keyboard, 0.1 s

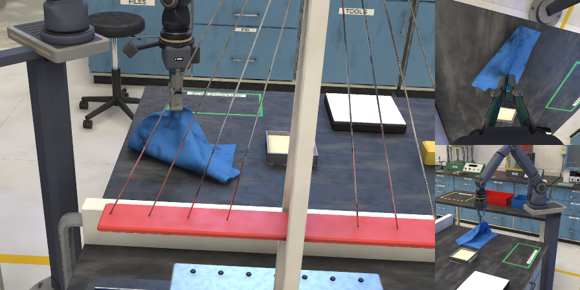R -71 517 1183, 0 100 0, -20 0 98, 4. Camera 1467, 2 46 89, 100 -3 0

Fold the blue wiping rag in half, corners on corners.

> d3 r1 w11 q4 x4
